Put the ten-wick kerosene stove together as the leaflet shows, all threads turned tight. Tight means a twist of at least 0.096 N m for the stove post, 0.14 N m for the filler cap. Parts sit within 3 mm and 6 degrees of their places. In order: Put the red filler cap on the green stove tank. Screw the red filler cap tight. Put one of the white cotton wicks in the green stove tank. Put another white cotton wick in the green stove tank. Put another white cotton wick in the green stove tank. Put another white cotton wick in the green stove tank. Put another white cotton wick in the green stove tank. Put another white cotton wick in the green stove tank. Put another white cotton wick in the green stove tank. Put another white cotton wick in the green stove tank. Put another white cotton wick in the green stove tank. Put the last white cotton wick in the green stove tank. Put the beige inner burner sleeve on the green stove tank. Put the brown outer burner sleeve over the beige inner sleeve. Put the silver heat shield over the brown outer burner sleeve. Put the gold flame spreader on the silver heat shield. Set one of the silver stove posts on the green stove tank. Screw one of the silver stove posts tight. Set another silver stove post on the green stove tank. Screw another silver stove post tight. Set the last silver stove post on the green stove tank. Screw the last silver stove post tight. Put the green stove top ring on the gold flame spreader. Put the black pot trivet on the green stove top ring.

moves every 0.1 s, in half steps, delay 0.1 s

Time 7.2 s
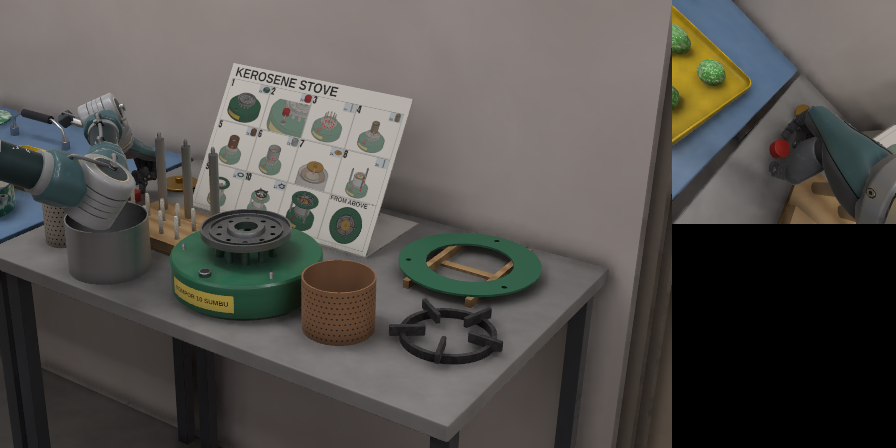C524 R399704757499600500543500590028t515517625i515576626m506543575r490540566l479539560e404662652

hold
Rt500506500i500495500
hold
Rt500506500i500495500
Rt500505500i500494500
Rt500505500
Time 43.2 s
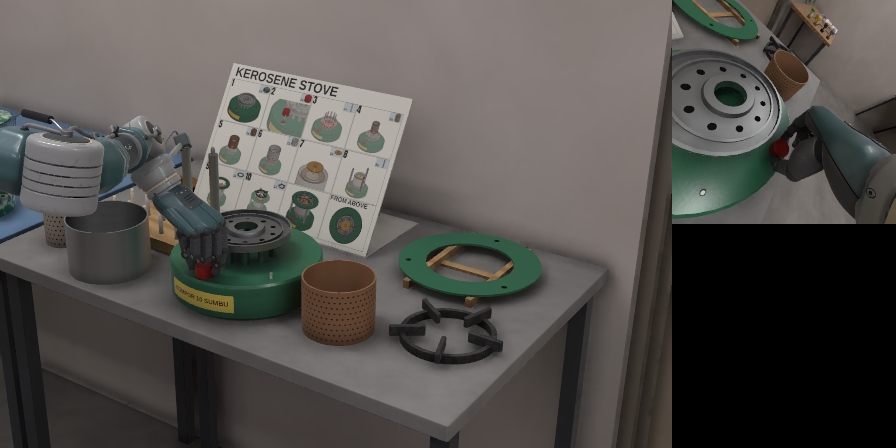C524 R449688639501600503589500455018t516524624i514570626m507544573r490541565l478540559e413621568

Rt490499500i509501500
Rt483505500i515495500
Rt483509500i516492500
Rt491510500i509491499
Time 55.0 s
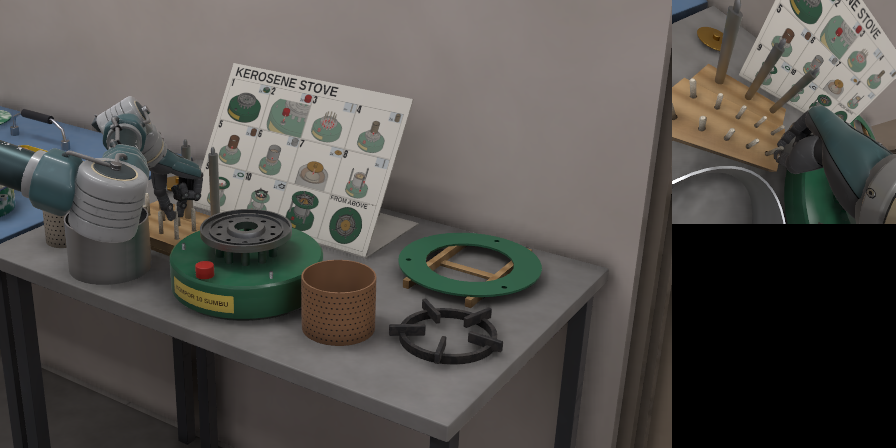C524 R430685696500600500571500570000t515537624i516555626m506543570r490540562l479539556e421640594

R516416489500504500500e506466494
R533414479500508498500m500501498r500501499l500501498e505464486
R551424466500514498500e501466476
R564440458500516498500e497472470
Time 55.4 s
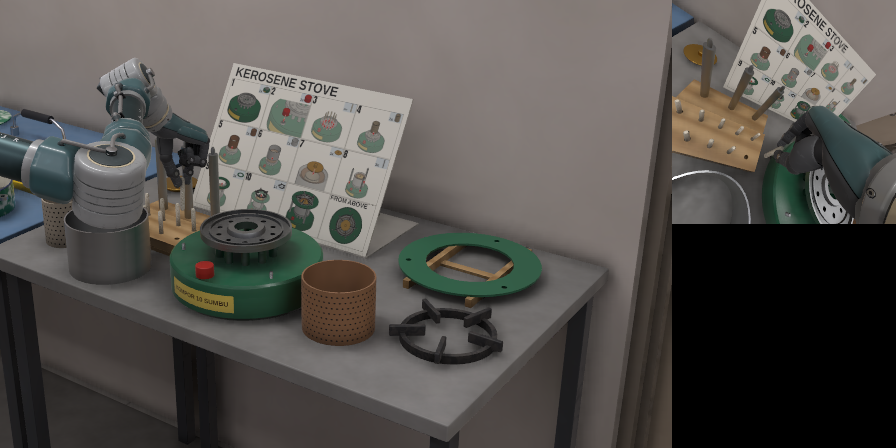C524 R437668691501600501575499566000t515536624i516555626m506544567r490540560l479540554e422633591

R574454453502518498500m500500499r500501499e493472464
R578464451502520496500
R580474451502520496500
R578484451500520496500
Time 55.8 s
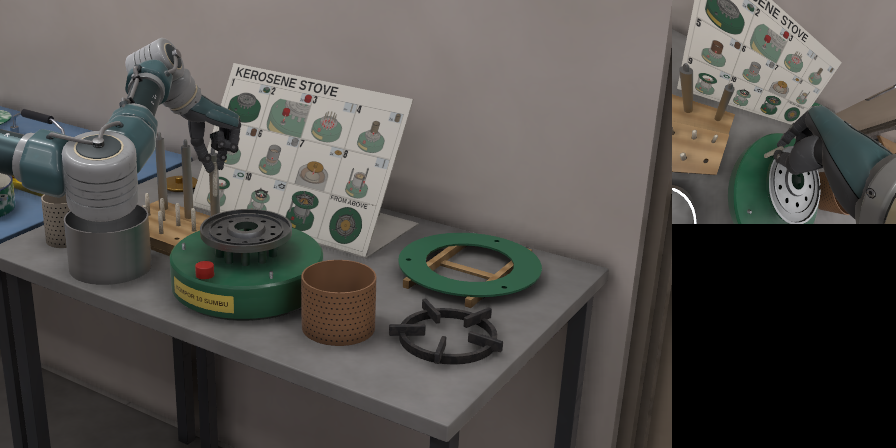C524 R454659681503600502584497555000t515536624i516555626m506544566r490541559l479540554e420628585

R574492453500518496500
R566500457502516496500
R551518466502514498500
R535530479500510498500
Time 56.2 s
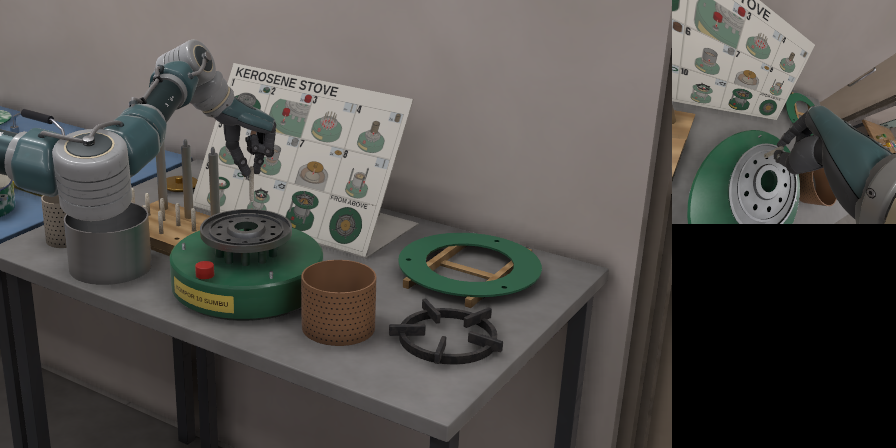C524 R469660672505600502590495544000t515536624i516555626m506544566r490541559l479540554e419627580

R514534491
R502528496
hold
R496506500
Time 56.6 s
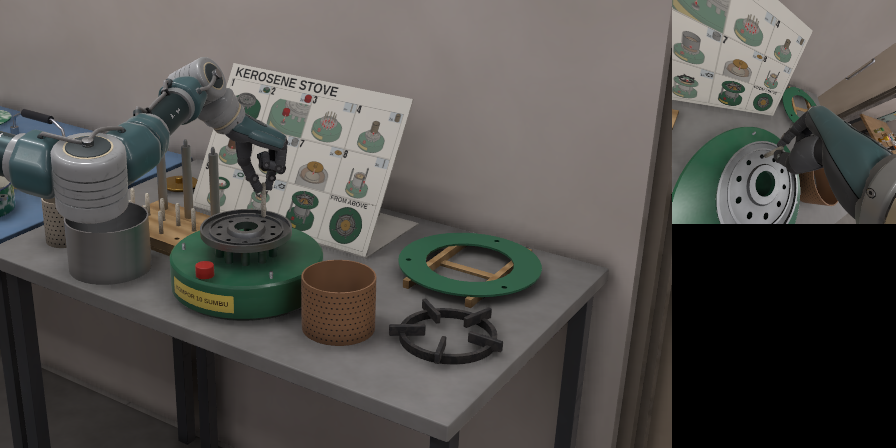C524 R471665670505600502591495542000t515536624i516555626m506544566r490541559l479540554e418627580

hold
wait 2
R496500502502500500500
R494504502506500500500
R494506502
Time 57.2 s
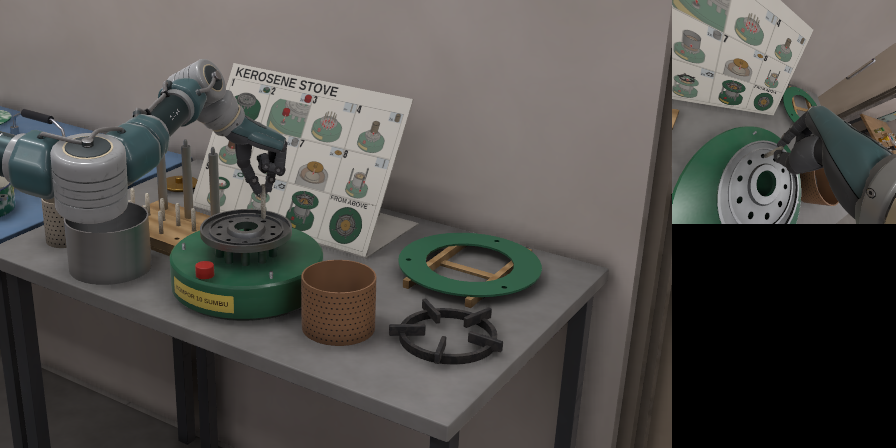C524 R471666671505600503591494542000t515536624i516555626m506544566r490541559l479540554e418627579

R496508500502500498500
R498508500
R498508500
R498508500
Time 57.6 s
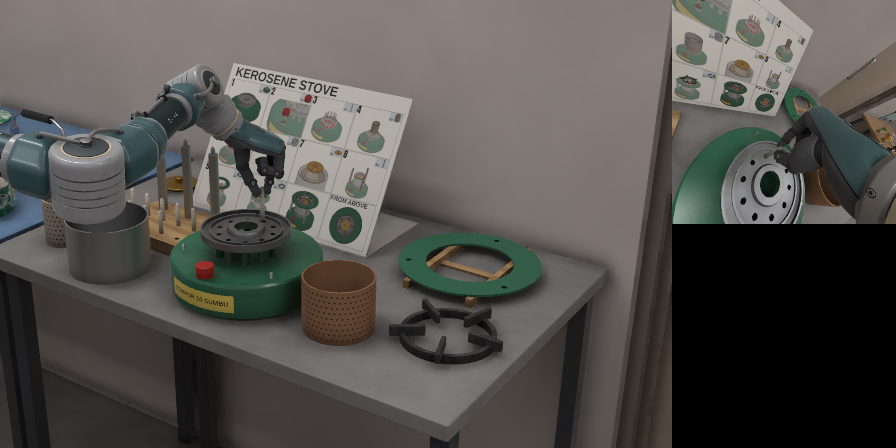C524 R471667671506600505590493542000t515536624i516555626m506544566r490541559l479540554e418627578

R498510500
R498512498
R498512500
R498512500
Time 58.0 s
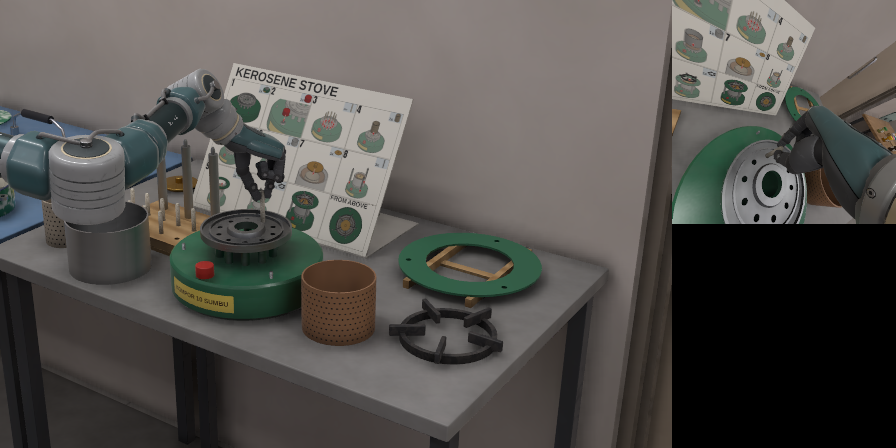C524 R471669671506600504590493542000t515536624i516555626m506544566r490541559l479540554e418627578

R496512500
R496512500
R498512500
R498512500
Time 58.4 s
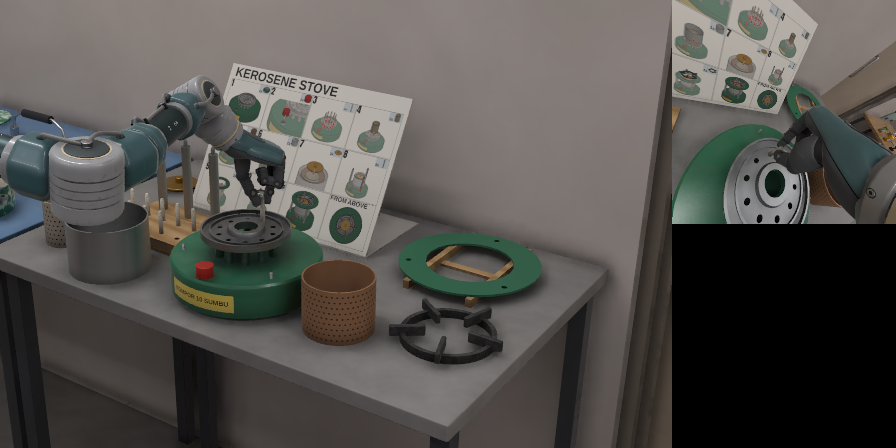C524 R471672671506600505590493542000t515536624i516555626m506544566r490541559l479540554e418628578

R498510500
R498510500502500500500
R498512500
R498512500
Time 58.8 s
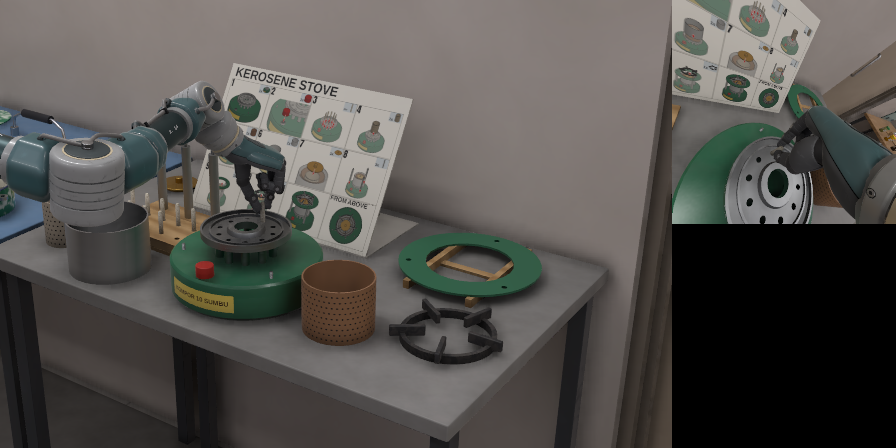C524 R471674671506600505590493542000t515536624i516555626m506544566r490541559l479540554e418628578

R498510500
R496508500
hold
hold
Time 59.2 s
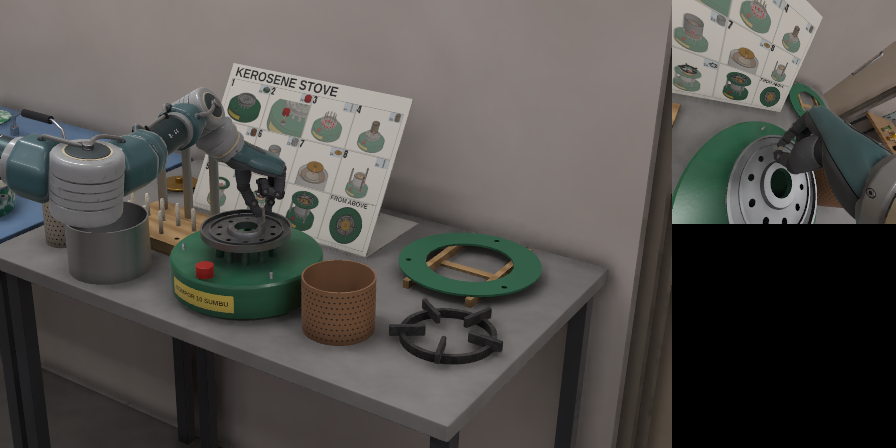C524 R471676671506600505591493542000t515536624i516555626m506544566r490541559l479540554e418628578

R498500500
hold
Rt500503499i500496499
Rt500501500i500500501
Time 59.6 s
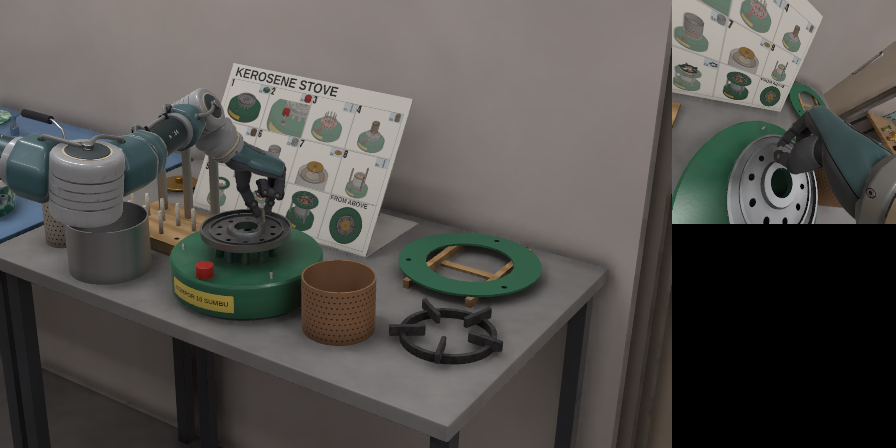C524 R471676671506600505591493542000t515536624i516555626m506544566r490541559l479540554e418628578

R498502500t500499500i500501500
Rt500498500i500501500
R498494500t500498500i500502499
R498480500t501497500i500503500
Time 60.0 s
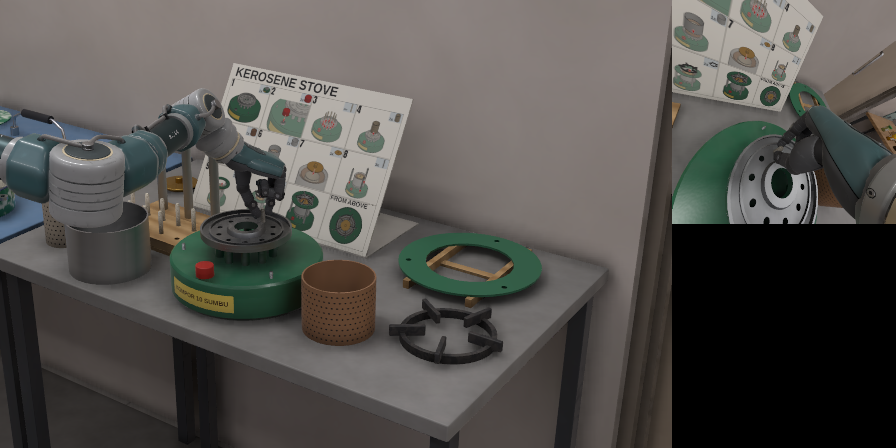C524 R471677671506600505591493542001t515534624i516557626m506544566r490541559l479540554e418628578

R494472502500498500500t500493500i499509500m500500502r500500502l500500502
R488478506498494500500t500496500i499507500m500499505r500500503
R475488513498484500500r500500504
R461496524498474500500m500499504l500500502
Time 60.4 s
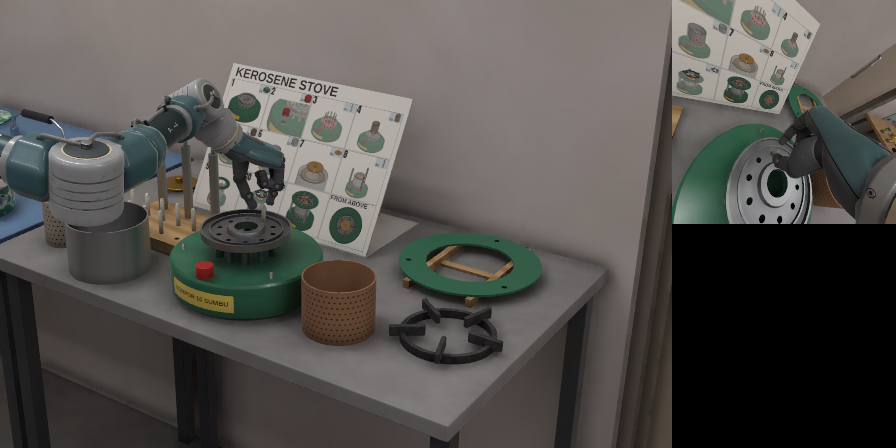C524 R469672672505600505589493545010t515529624i515564626m506544570r490541562l478540555e418628578

R451502528498466500500m500500502r500500502
R445508532498462502500m500500502r500500502l500500502
R445508534498462502500l500500502
R445508536498462500500
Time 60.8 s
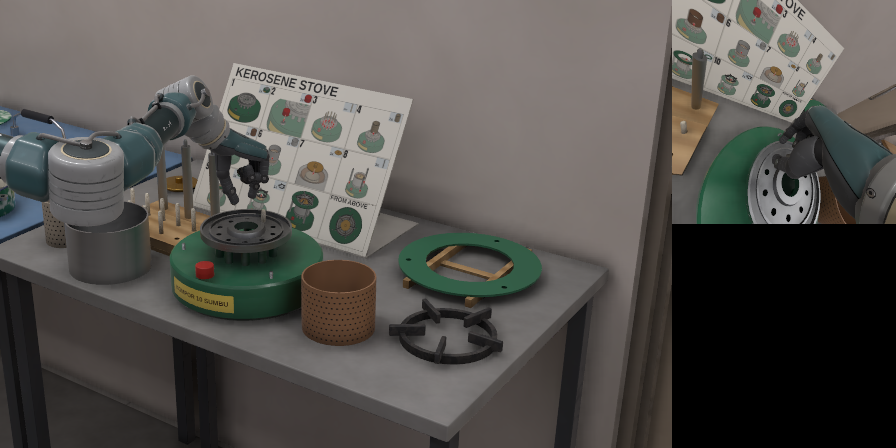C524 R459672678504600504575494566010t515529624i515564626m506543573r490541565l478540557e418628578

R443510534498462500500m500500501r500499501
R443512534498462502500l501499501
R445512534498462502500
R445510534498460500500e507506520
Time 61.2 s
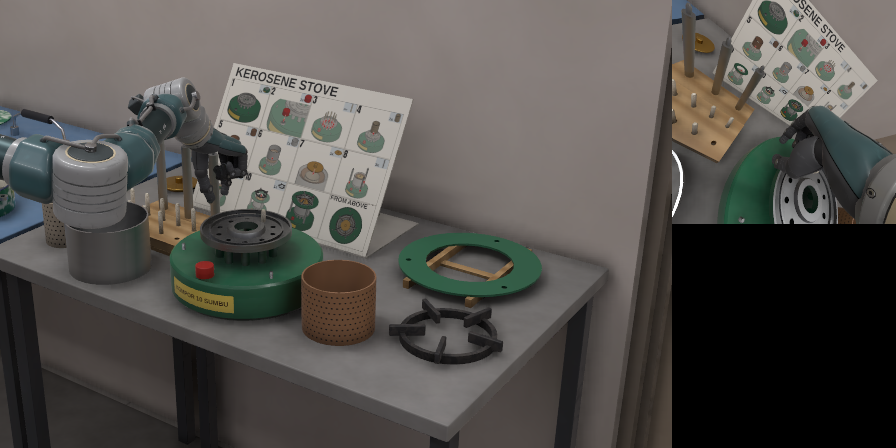C524 R447674686502600503553496584010t515529624i515565626m506543574r490540566l479540559e419631581

R445512534498460500500e507508520
R445512534498462500500e507514524
R445516534498462502500e507516526
R445518534498462502500
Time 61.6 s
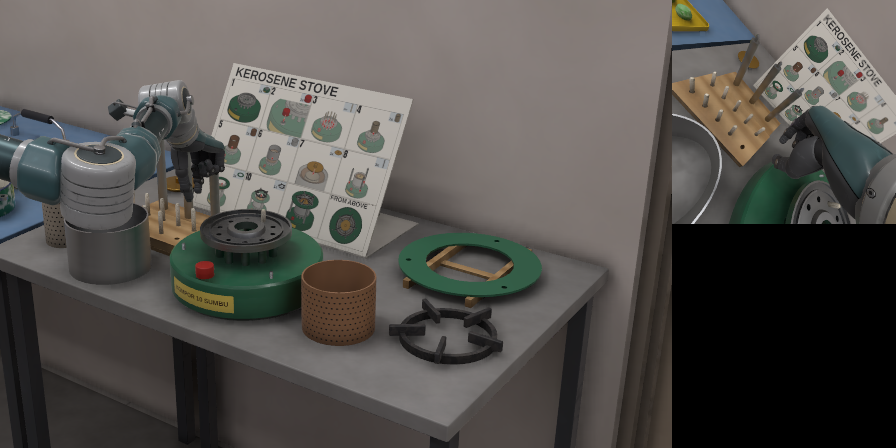C524 R436677693502600502527498596010t515529624i515565626m506543574r490540566l479539559e420633587

R447522534498462502500
R445528532498462500500
R453538526498468500500
R469546519498480500500
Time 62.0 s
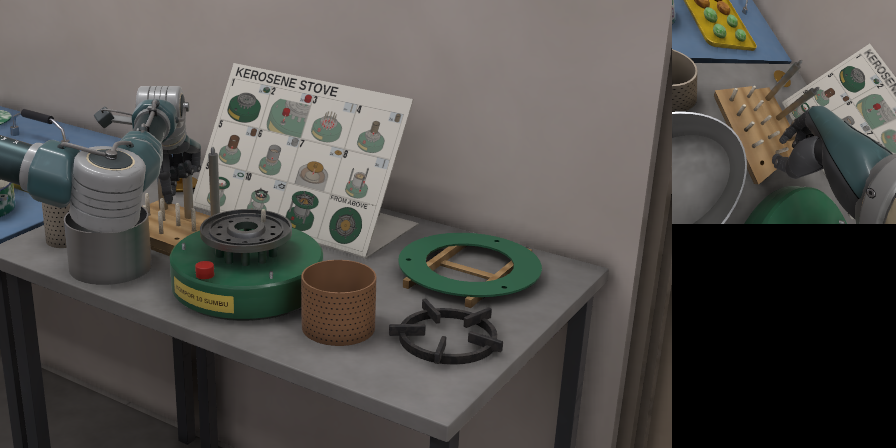C524 R424682700501600501498499600010t515529624i515565626m506543574r490540566l479539559e421638594

R484546509500490500500
R492538504500496500500
R496526500
R498510500
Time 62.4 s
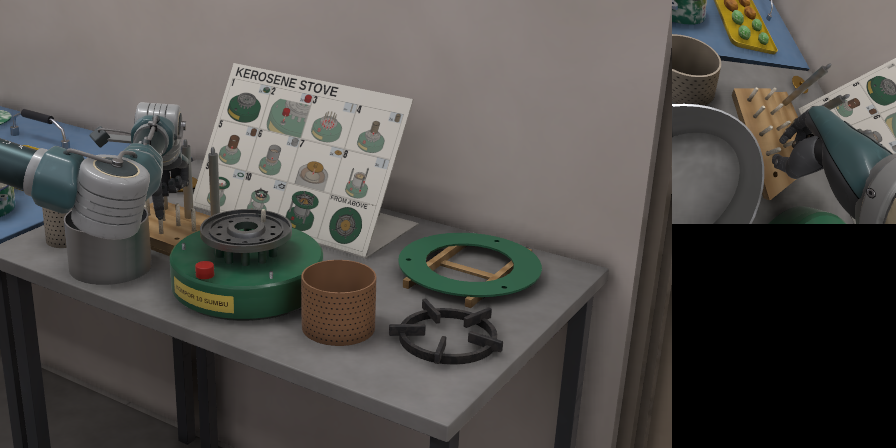C524 R422691702500600500491500600010t515529624i515565626m506543574r490540566l479539559e421641596

hold
hold
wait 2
Rt500505500i500493500
hold
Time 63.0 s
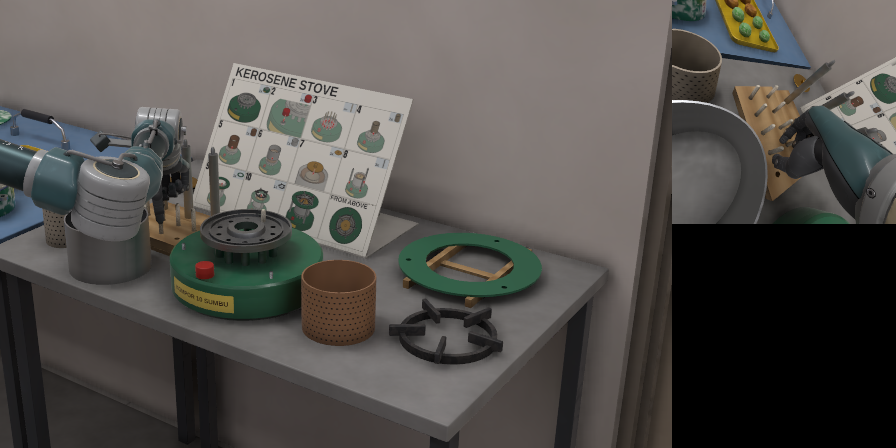C524 R422692702500600500491500600008t515530625i515563626m506543574r490540566l479539559e421641596

Rt500505500i501493500
Rt500505500i501493500
Rt500505500i501493499
Rt500505500
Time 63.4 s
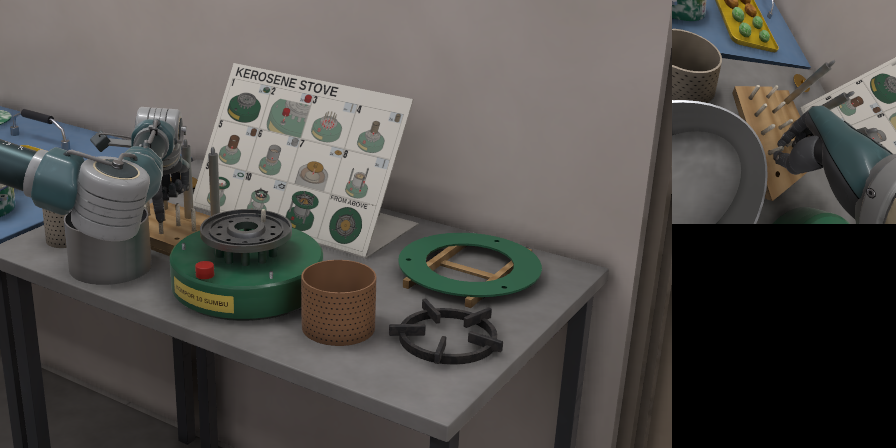C524 R422691702500600500492500600000t515536625i516556627m506543574r490540566l479539559e421641596

Rt501504499i501493498
Rt501508497i501495498m500500497r500500497l500500498
R498494500
R498480500m500500497r500500497l500500497
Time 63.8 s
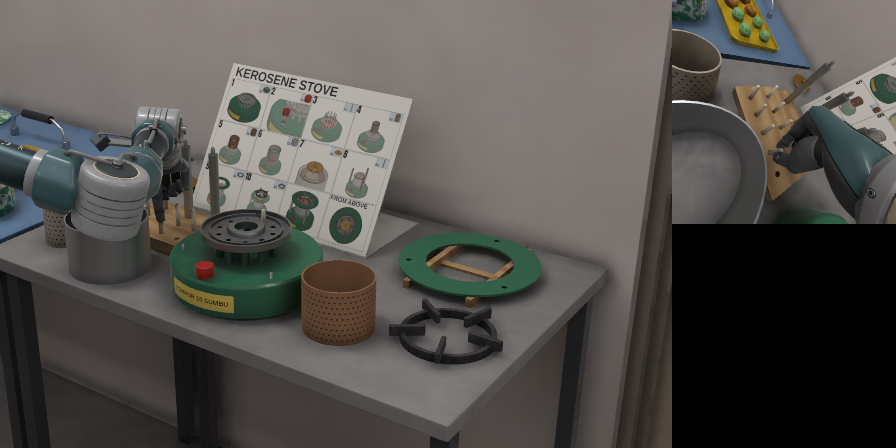C524 R422691702500600500491500600000t515534625i517552626m506543572r490540564l479539558e421641596

R502458496m500500497r500500497
R508434492500504500500m500500497l500501498
R523422483500510500500
R541422468502518500500i500497499m500501498r499501498l500501498
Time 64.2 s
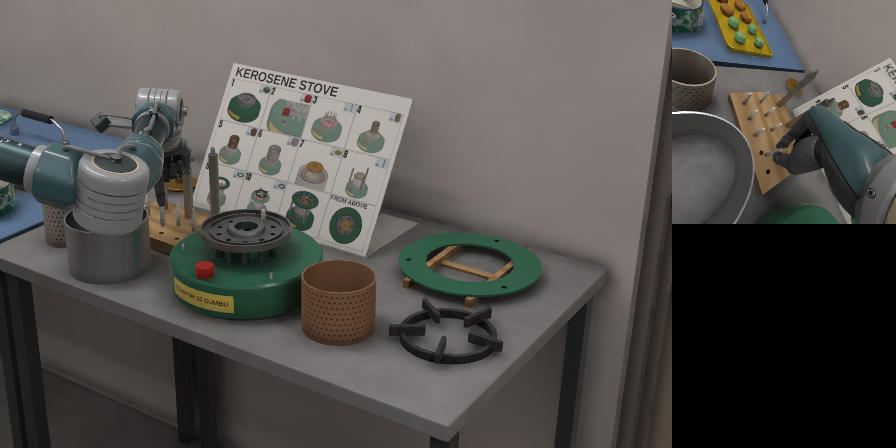C524 R424678700500600500495500600000t515533625i517551626m506543568r491540561l479540555e422637594

R560432456502524500500
R570440449502528500500
R576450447502528498500
R580456443502530498500
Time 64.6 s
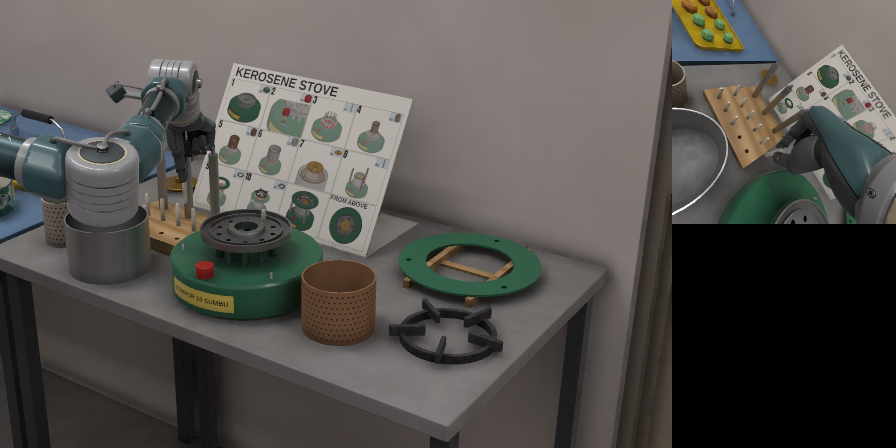C524 R439665690501600502514498599000t515534625i517552626m506544567r490541559l478541554e420630585

R580462443502532500500
R580466443502532500500
R578472445502530498500
R576478445502530498500
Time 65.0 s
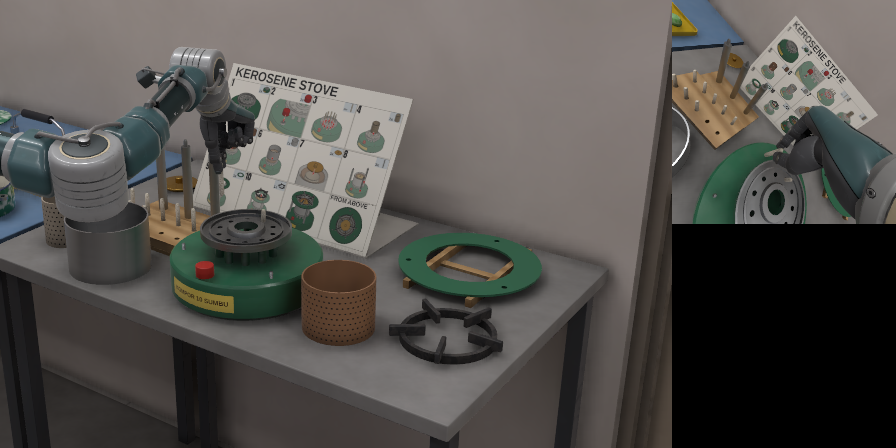C524 R457657678501600504537496593000t515534625i517552626m506544567r490541559l478541554e418625578

R572488447502528498500
R568500451502526498500t502509498m500500499r500501499
R558518460500522498500
R539540472500516500500
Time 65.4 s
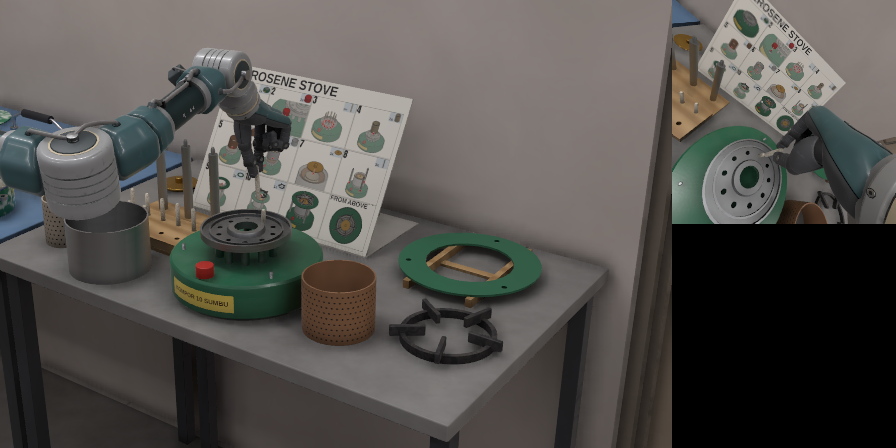C524 R472657667502600505554495584000t515534625i517552626m506544567r490541559l478541554e416623574

R521548483500510500500
R506540494
R498526500
hold
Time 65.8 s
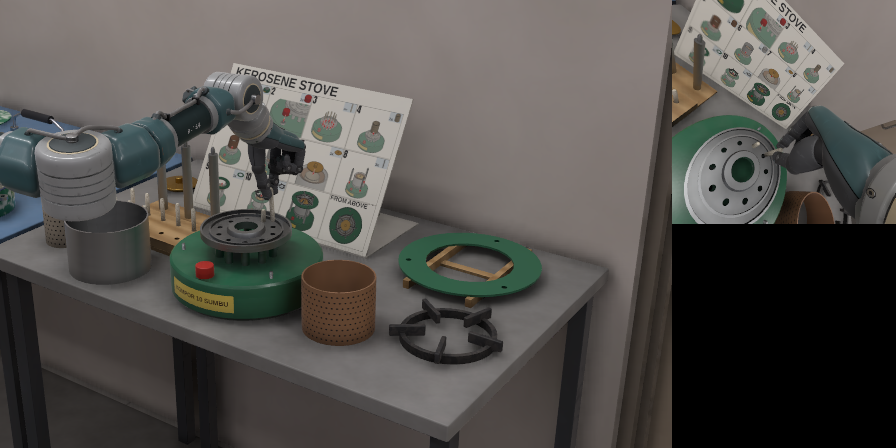C524 R475666665502600504558495581000t515534625i517552626m506544566r490541559l478541554e416624573

hold
R498500500
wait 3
R500502502498500502500
R502504504494500506500
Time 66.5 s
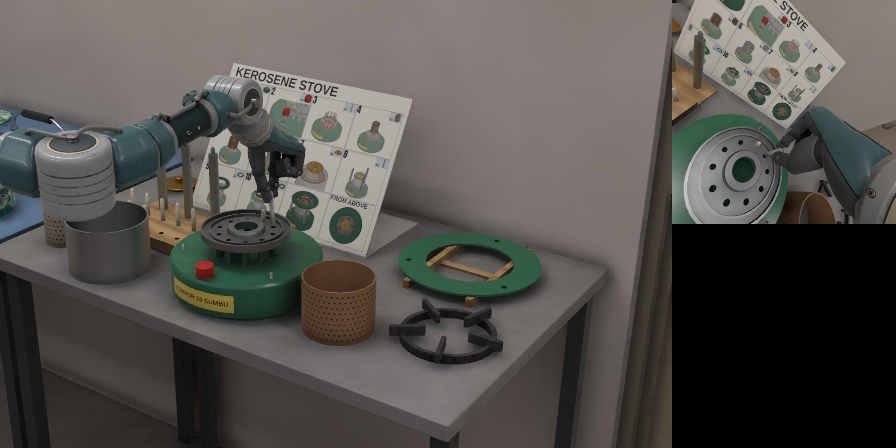C524 R475666665502600504558496582000t515534625i517552626m506544566r490541559l478541554e416624574

R504504504492500508500e513506525
R502504504492500506500
R500504502
R498508500
